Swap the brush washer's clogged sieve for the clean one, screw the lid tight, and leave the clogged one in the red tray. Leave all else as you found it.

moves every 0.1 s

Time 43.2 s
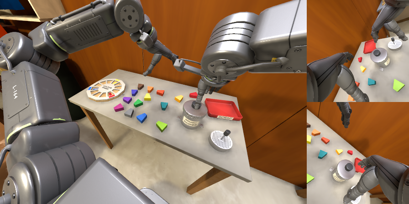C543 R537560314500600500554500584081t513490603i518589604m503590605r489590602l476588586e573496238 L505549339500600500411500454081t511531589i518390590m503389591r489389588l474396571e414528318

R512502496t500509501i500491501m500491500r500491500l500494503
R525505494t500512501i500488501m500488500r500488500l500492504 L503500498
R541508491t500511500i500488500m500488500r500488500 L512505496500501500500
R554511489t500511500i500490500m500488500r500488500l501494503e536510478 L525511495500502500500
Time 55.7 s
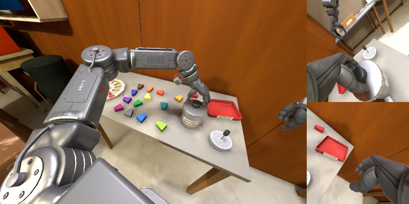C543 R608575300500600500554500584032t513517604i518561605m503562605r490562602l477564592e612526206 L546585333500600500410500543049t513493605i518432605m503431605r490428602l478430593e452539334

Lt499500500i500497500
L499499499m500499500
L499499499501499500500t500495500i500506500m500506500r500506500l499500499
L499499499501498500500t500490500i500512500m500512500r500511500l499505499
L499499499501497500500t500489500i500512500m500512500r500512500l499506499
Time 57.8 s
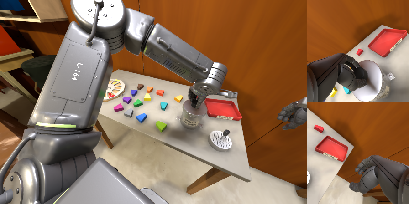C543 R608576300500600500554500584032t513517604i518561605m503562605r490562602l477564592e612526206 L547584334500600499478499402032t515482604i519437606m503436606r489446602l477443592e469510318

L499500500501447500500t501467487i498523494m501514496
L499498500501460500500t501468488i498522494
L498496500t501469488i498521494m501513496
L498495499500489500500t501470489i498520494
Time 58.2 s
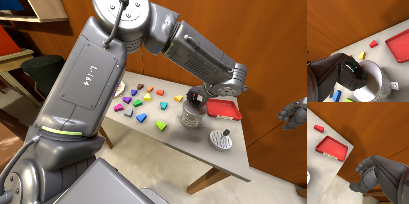C543 R608575300500600500554500584032t513517604i518561605m503562605r490562602l477564592e612526206 L547584334500600500519500402033t514482604i519437606m503436606r490445602l477443592e481508311

Lt500473491i498518495m501512497
Lt499480495i498514497m500510498r500499500
hold
Li499514497
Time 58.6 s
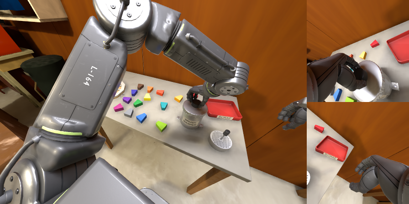C543 R608575300500600500554500584032t513517604i518561605m503562605r490562602l477564592e612526206 L547583333500600500522500403034t513484605i517438606m503437606r490444602l477443592e482508311

L499499500t500479494m501509497r500501500
R497499500 L498498500t501474492i500515496m501510497
R490500504 L498490500t502470489i500518495m501511496r500502499
R480500509 L497481501500501500500t502468489r500502499e496489492
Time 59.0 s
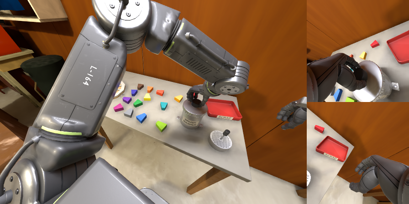C543 R607576300500600500554500584032t513517604i518561605m503562605r490562602l477564592e612526206 L547582333500600500522500403033t513483604i518438605m503437606r490445602l477443592e482508311

R467501516 L488471506500505500500i499518495m501512496e484481489
R456500522 L476466513500510500500e467479493
R447501527 L460473523500517500500t503465486i498521494m501513496e446485504
R443501529 L447483531500521500500t504462484i498522493m501514496r500502500e429498517
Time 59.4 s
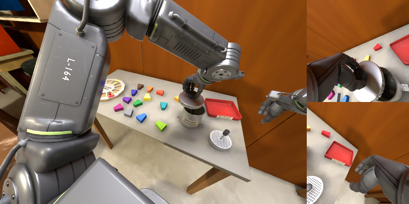C543 R593576308500600500554500584032t513517604i518561605m503562605r490562602l477564592e609521216 L539572339500600500510500401033t512483605i518438605m503437606r490445602l477443592e472502309

R441502530 L439493536500525500500t504460482i499523492m500515495r500503499
R441502530 L436498537500526500500t504462483i499523493
R441502530e470488548 L436500536500526500500t504463484i499522493m501514495e410534522
R442502530 L437500535500526500500t503466486i499521494m501514496r501502500e410550521
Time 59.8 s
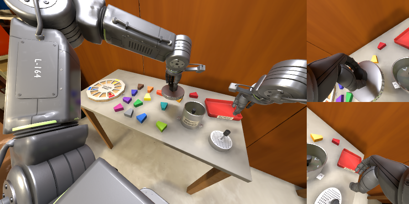C543 R575577318500600499554500584032t513517604i518561605m503562605r490562602l477564592e601517231 L519572351500600500481499402033t513483604i517438605m503437606r489445601l477443592e445507316

R442501529 L441500533500526500500t503468487i500520494m501513496e417558516
R442502529 L447500531501526500500t502469488m501512496e429558508
R443506529 L458499524501523500500t502470489i499518495r500501500e447549502
R446512527 L469499517501520501500t502471490
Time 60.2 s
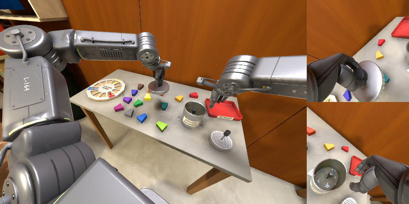C543 R557578328500600499554500584032t513517604i518561605m503562605r490562602l477564592e589515246 L503572360500600500454500411033t513483604i518438605m503437606r490445602l477443592e420525320

R458521521 L482499510501513501500m501511497
R471528513 Lt502472491i499517496
R485528506
R494523502
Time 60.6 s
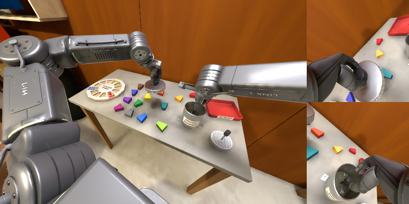C543 R547587333500600499554500584032t513517604i518561605m503562605r490562602l477564592e581518256 L500572363499600500447500415033t513483604i518438606m503437606r490445602l477443592e415530319

R498514500
Lt502470490i499518495
Lt502469488i499519494m501512496
hold
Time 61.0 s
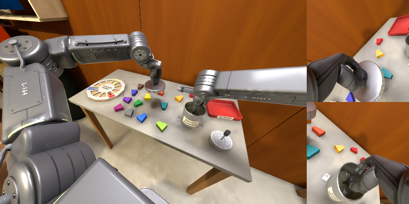C543 R547589333500600500554500584032t513517604i518561605m503562605r490562602l477564592e581520258 L500572363499600500447500415033t513483604i518438605m503437606r490445602l477443592e415530319

R501499498 Lt502467488i499520494m500513496
Lt503465486i499521494
Lt503464486m500514496
hold
R502499498 L501498497t503465486m501513496
Lt503466487i499520494
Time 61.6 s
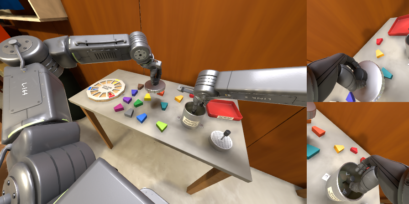C543 R547589333500600500554500584032t513517604i518561605m503562605r490562602l477564592e581520258 L500572363499600500447500415033t512483604i518438605m503437606r490445602l477443592e415530319

hold
L501499498t503467488
Li499519494
Lt503468488
hold
R500503498t500504500i500495500m500495500r500495500l500496500
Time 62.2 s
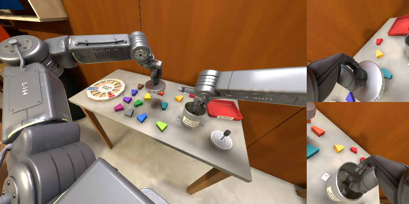C543 R547589333500600500554500584032t513517604i518561605m503562605r490562602l477564592e581520258 L500572362499600500447500415033t512483604i518438605m503437606r490445602l477443592e415530319

R500512498
R500518498t500504500i500495500m500495500r500495500l500496500 Lt503467487
R500519498501499500500t500504500i500495500m500495500r500495500l500495500
R500515499i500495500m500495500r500495500l500495500
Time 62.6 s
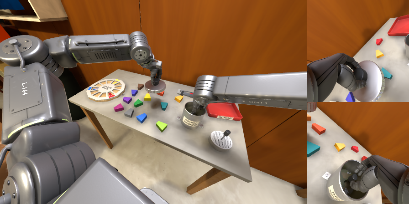C543 R547593333500600500554500584023t513521604i518556605m503557605r490557602l477560592e581522259 L500572362499600500447500415033t512483604i518438605m503437606r490445602l477443592e415530319

Rt500503500i500495500m500495500r500494500l500495500
Rt500503500i500495500m500495500r500494500l500495500
Rt500504500i500495500m500495500r500494500l500495500
R500500498i500499500m500495500r500494500l500494500
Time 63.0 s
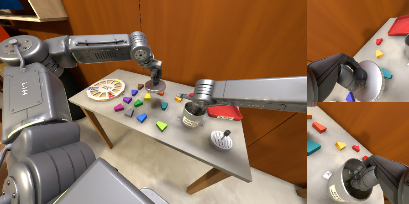C543 R547596333500600501553499585015t513524604i518551606m503551605r490550602l477553592e581523259 L500572362499600500447500415033t512483604i518438605m503437606r490445602l477443592e415530319

Rt500499500m500497500r500494500l500494500
Rt500504499i500495498m500499499l500495500
Rt500510497i499492497m500498498
Rt501514496i499491497m500497498
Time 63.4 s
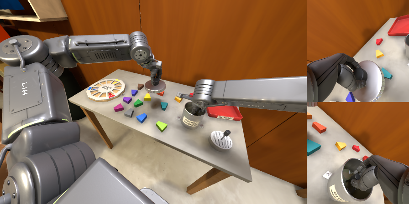C543 R547596333500600501553499585013t513525604i518551606m503549606r490544603l477547592e581523259 L500572362499600500447500415033t512483604i518438605m503437606r490445602l477443592e415530319

Rt501511497i499492498
R500498498
R500495498
R500488498
R501477499
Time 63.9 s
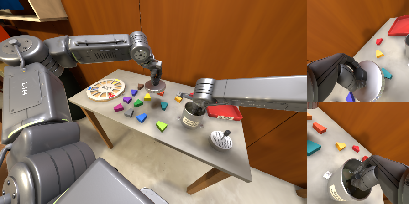C543 R547595333500600500553500585011t513526604i517550606m503549605r490543602l477546592e581523259 L500572362499600500447500415033t512483604i518438605m503437606r490445602l477443592e415530319

R501464499t501511497
R501451499i500491497 Lt504467487i498520494r500502499
R500443498
R500440498e495477486
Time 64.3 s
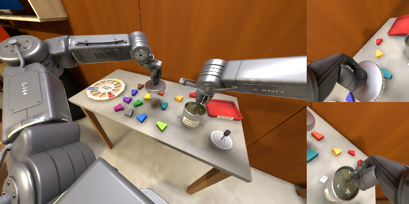C543 R547579333500600501553499585011t513526604i518550606m503549605r490543602l477546592e581517255 L500572362499600500447500415033t513483604i517438605m503437606r489445602l477443592e415530319

R504443499
R512449503 Lt503466487i500521494r501502499
R525460508
R541477515
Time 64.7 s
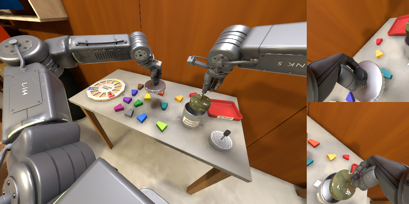C543 R552564335500600500553500585011t513526604i518550606m503549605r490543602l477546592e581512251 L500572362499600500447500415033t514483604i517438605m503437606r490446601l477443592e416530319

R553492520
R561501523
R563504523 Lt501466487
R564505523
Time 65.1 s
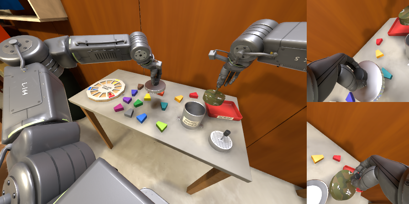C543 R571563343500600500553500585011t513526604i518550606m503549605r490543602l477546592e586517251 L500572362499600500447500415033t513483604i517438605m503437606r490446601l477443592e415530319

R563506523
R564507523
R560514523
R554526520
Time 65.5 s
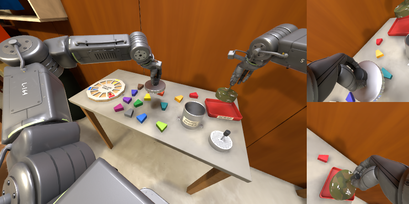C543 R591567350499600500553500585011t513526604i518550606m503549605r490543602l477546592e589525254 L500572362499600500447500415033t513483604i517438605m503437606r490445601l477443592e415530319

R542538515
R527546509 Lt502467488i500520495r500501500
R514546503
R505539500
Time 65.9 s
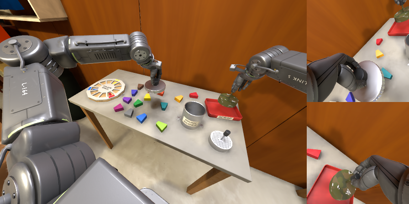C543 R600581354500600500553500585011t513526604i518550606m503549605r490543602l477546592e591534257 L500572362499600500447500415033t513483604i518438606m503437606r490445602l477443592e415530319

R501528499
Rt502512496 Lt501469489
R499507498
hold
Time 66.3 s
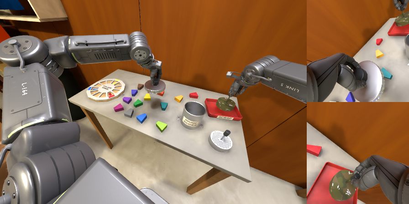C543 R600587354500600500553500585011t513526604i518550606m503549605r490543602l477546592e592537258 L500572362499600500447500415033t512483604i518438606m503437606r490445602l477443592e415530319

Lt502470490i499518495m501512496
hold
Lt502471490
hold
Lt502470490
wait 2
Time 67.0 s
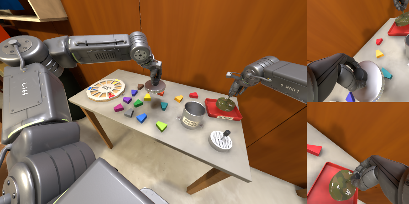C543 R600587354500600500553500585011t513526604i518550606m503549605r490543602l477546592e592537258 L500572362499600500447500415033t512483604i518438606m503437606r490445602l477443592e415530319

R499509497e499501501
R499518496501501500500
R499524496502501500500
R500524496503501500500
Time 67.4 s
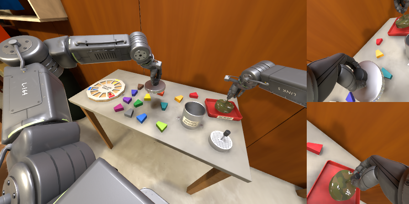C543 R600591353500600501554499584011t513526604i518550606m503549605r490543602l477546592e593538257 L500572362499600500447500415033t512483604i518438606m503437606r490445602l477443592e415530319

R500519496503500500500 Lt503469489
R500513496
hold
R500503498501500500500
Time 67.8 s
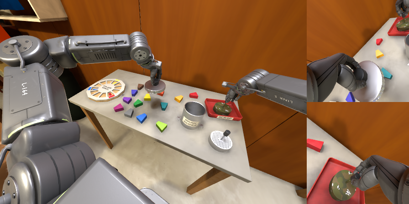C543 R599597353500600504554497584011t513526604i518550606m503549605r490543602l477546592e594540257 L500572362499600500447500415033t512483604i518438606m503437606r490445602l477443592e415530319

R500500498
hold
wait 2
Rt501506498i499495498m500498499
R500497499t500501500i500499500m500499500
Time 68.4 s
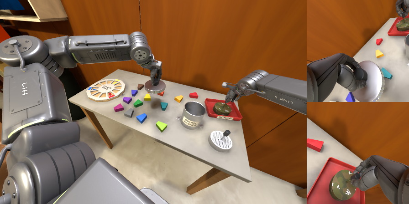C543 R600597353500600504554496584012t513526604i518550606m503549605r490543602l477546592e595540256 L500572362499600500447500415033t512483604i518438606m503437606r490445602l477443592e415530319

R500488499t500499500i500501500m500501500r500501500l500501500
R500477497t500499500i500502500m500502500r500502500l500502500
R497463491t500498500i500502500m500503500r500503500l500503500
R492457482t500498500i500503500m500503500r500504500l500504500
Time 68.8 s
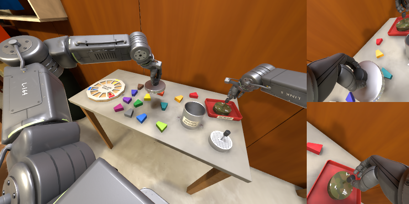C543 R599591352500600504554496584015t513524604i518552606m503551605r490545602l477548592e595537255 L500572362499600500447500415033t512483604i518438606m503437606r490445602l477443592e415530319

R483464466t500492500i500510500m500510500r500510500l500509500
R475478452t500490500i500511499m500512500r500514500l500513500
R469490441499500500500t500493500
R466497435498500501500r500510500l500509500e515475460 Lt504469489i498519494
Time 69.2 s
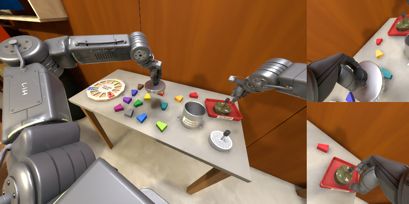C543 R591582338501600505554495584036t513515604i518563605m503563605r490559602l477561592e599528245 L500572362499600500447500415033t512483604i518438606m503437606r490445602l477443592e415530319

R465499434i499501500r500506500l500506500e512478462
R465500433497500501500
R465501434
R466504436497500501500 Lt503467487m501512496
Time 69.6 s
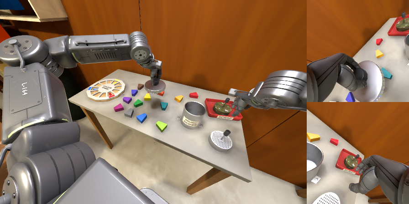C543 R579582317501600503554497584037t513515604i517563605m503564605r489564602l477565592e603521232 L500572363499600500447500415033t513483604i517438605m503437606r490445602l477443592e415530319

R472513446 Lt503466487i500520494
R479522459497500501500
R487525474 Lm501513496
R493523486
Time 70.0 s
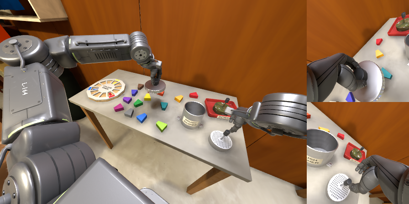C543 R573588304500600501554499584037t513515604i517563605m503564605r489564602l477565592e606521227 L500572363499600500447500415033t513483604i518438605m503437606r490445602l477443592e415530320

R497514494
R499507497499500500500
hold
hold
Lt502467488
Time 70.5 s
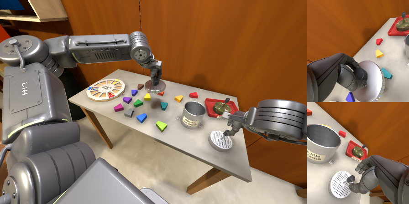C543 R572591303500600500554500584037t513515604i517563605m503564605r489564602l477565592e606522228 L500572363499600500447500415033t513483604i518438605m503437606r490445602l477443592e415530320

hold
R500499499
hold
R500499500
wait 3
R501508499t500503500i500497500m501497500r500497500l499499500
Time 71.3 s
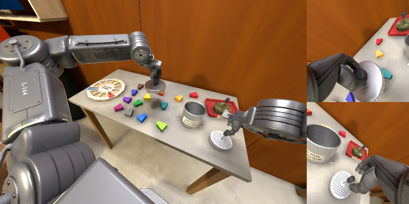C543 R572591304500600500554500584037t513515604i517563605m503564605r489564602l477565592e606522228 L500572363499600500447500415033t513483604i518438605m503437606r490445602l477443592e415530320

R502517499t500505500i500495500m501495500r500494500l499497500e501506506
R502520498m500495500
R502518498t500504500i500495500m500495500r500494500l500496500
R501511498t500503500i500495500m500495500r500494500l500496500
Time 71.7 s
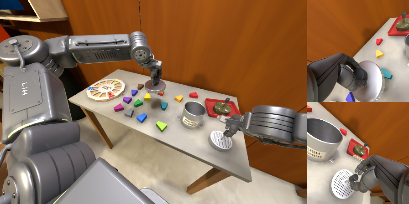C543 R573596304500600500554500584027t513519604i517558605m503559605r489558602l477562592e606524230 L500572363499600500447500415033t513483604i518438605m503437606r490445602l477443592e415530319

Rt500503500i500495500m500495500r500494500l500495500 Lt501468488m501512496
R500501499t500503500i500495500m500495500r500494500l500495500
Rt500503500i500495500m500495500r500494500l500494500
Rt500504500i500495500m500494500r500494500l500494500
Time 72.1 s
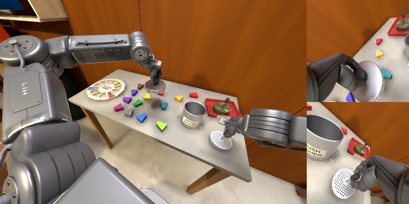C543 R573598304500600500554500584017t513523604i517552605m503553606r489550603l477556592e606525230 L500572363499600500447500415033t512483604i518438605m503437606r490445602l477443592e415530320

Ri500495500m500494500r500494500l500494500
Rt500499500i500499500m500494500r500494500l500494500
Rm500494499l500494500 Lt503467488m501513496
Rt500506499i500496499m500499499l500494500
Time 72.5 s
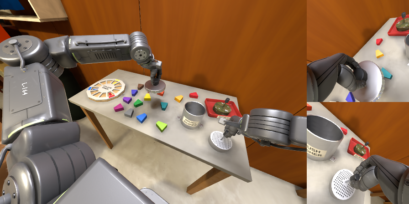C543 R573598304500600500554500584014t513522605i517550606m503547606r489544603l477550592e606525230 L500572363499600500447500415033t512483604i518438605m503437606r490445602l477443592e415530320

Rt501512497i500494498
R500496499t500509498i500496498m500501499
R500492499t500509498i500495498m500499499
R500485499i500494498m500497499
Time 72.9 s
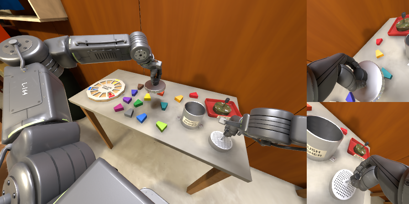C543 R573597304500600500554500584012t512525604i518550605m503548605r489543603l477545592e606524230 L500572363499600500447500415033t512483604i518438605m504437606r490445602l477443592e415530319

R501480498t501509498
R501479498t501510498i499492498m500496499l500499500
R500481498t502511497
Rt502512496i499491497m501496498
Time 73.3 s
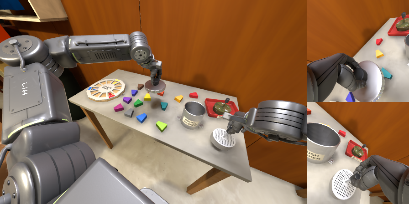C543 R573591304500600500554500584011t512525604i518550606m503548606r489543603l477544592e606522228 L500572363499600500447500415033t512483604i518438605m504437606r490445602l477443592e415530320

R500494499t502513496m501496498
Ri499490497
hold
hold
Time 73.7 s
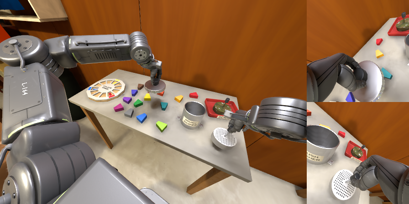C543 R573590304500600500554500584011t513525604i518550606m504548606r489543603l477544592e606521227 L500572363499600500447500415033t512483604i518438605m504437606r490445602l477443592e415530320

hold
R498489500
R496478502
R494464504e490483497
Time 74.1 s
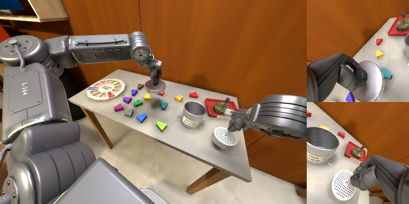C543 R572587304500600500554500584011t513525604i517550606m504548606r489543603l477544592e605520227 L500572363499600500447500415033t512483604i518438605m504437606r490445602l477443592e415530320

R491454506501500499500
R488447509503500498500
R482447513505500497500
R474457521508499495500e474476515
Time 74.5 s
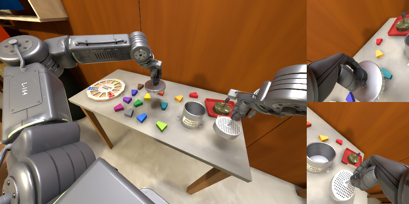C543 R569571307501600502554497584011t513525604i517550606m504548606r489543603l477544592e601513226 L500572363499600500447500415033t512483604i518438605m504437606r490445602l477443592e415530320

R465470528510499494500e462471524
R458483534512499493500e455474532
R455493536512500493500e454481538
R457498535513500493500e457490539 Lt504467488
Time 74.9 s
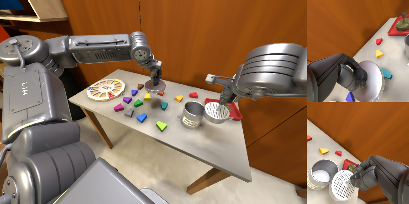C543 R559564317508599512553486584011t513525604i517550606m504548606r489543603l477544592e588505235 L500572363499600500447500415033t512483604i518438605m504437606r490445602l477443592e415530320

R461500532513500493500
R468501525512499494500
R476501518510499495500
R486500510
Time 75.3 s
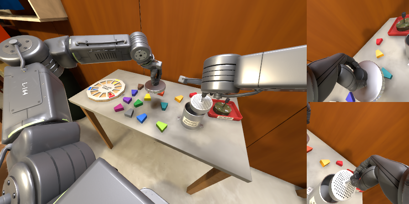C543 R546564328516595526551470581011t513525604i517550606m504548606r489543603l477544592e577504245 L500572362499600500447500415033t513483604i518438605m504437606r490445602l477443592e415530319

hold
hold
R500499499501500500500
hold
